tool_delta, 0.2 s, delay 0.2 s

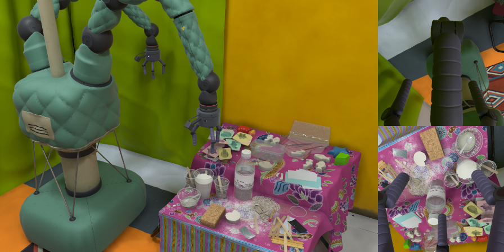R 67 629 1091, 1 100 -3, -96 2 28, 90. L -195 587 1782, 0 100 0, 88 0 -47, 102. Camera 948, 0 45 89, 100 1 0

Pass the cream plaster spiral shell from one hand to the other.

R502454607505502470500 L500500500500500500500
